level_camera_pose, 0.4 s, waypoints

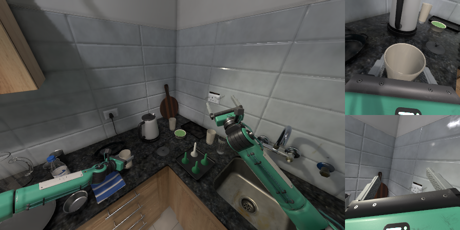R 237 213 533, -10 -37 92, 94 -34 -3, 110. L -307 614 555, 33 36 87, 94 0 -35, 70. Base. Camera 697, 0 47 88, 100 0 0
R559553383490463592594466497110 L423654389533536587594500465070 B500500500

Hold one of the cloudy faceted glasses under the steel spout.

L423653389533536587594500465051
